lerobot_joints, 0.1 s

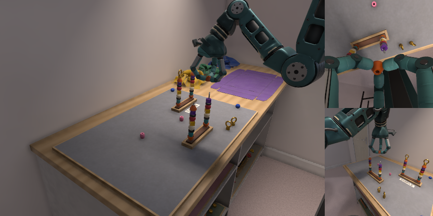R joints 13 -2 129 31 -99 141, 383 -10 230, 0 0 -100, -77 -64 -1, 19, tips 0 -20 136, 14 8 136, -15 9 136. Torso joints 836. Base. Camera 52 737 510, 52 -73 -44, -81 -59 2
{"j1.pos": 12.7, "j2.pos": -1.6, "j3.pos": 129.2, "j4.pos": 31.2, "j5.pos": -98.7, "j6.pos": 140.7, "grip.pos": 13, "thumb_x.pos": 0.0, "thumb_y.pos": -19.7, "thumb_z.pos": 136.1, "index_x.pos": 13.9, "index_y.pos": 8.0, "index_z.pos": 136.2, "middle_x.pos": -15.0, "middle_y.pos": 8.6, "middle_z.pos": 136.5, "t1.pos": 836.1, "forward.pos": 0.0, "left.pos": 0.0, "turn_left.pos": 0.0}

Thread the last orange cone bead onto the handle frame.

{"j1.pos": 15.6, "j2.pos": -2.6, "j3.pos": 126.7, "j4.pos": 32.0, "j5.pos": -97.4, "j6.pos": 136.7, "grip.pos": 3, "thumb_x.pos": 0.0, "thumb_y.pos": -15.8, "thumb_z.pos": 134.0, "index_x.pos": 10.9, "index_y.pos": 5.0, "index_z.pos": 134.1, "middle_x.pos": -11.0, "middle_y.pos": 4.6, "middle_z.pos": 133.5, "t1.pos": 836.1, "forward.pos": 0.0, "left.pos": 0.0, "turn_left.pos": 0.0}
